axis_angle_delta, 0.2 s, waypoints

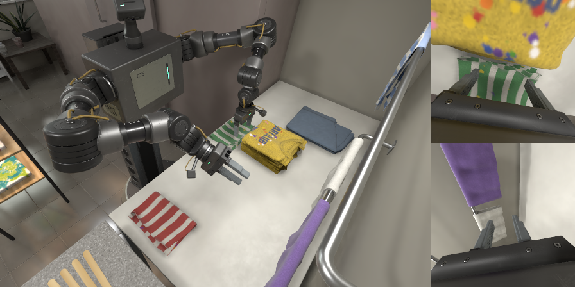R 661 -157 1079, 90 17 -40, -39 -7 -92, 40. L 456 232 886, 1 0 -100, -8 -100 0, 99. Base. Camera 821 -550 1649, -39 58 -72, 81 59 4

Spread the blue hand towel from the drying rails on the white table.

right position: 0.8 0.6 0.5; rotation: 0.19 -0.97 0.14 3.6
left position: 1.2 -1.6 5.0; rotation: 0.13 0.27 -0.95 0.4
base: 0.0 0.0 0.1
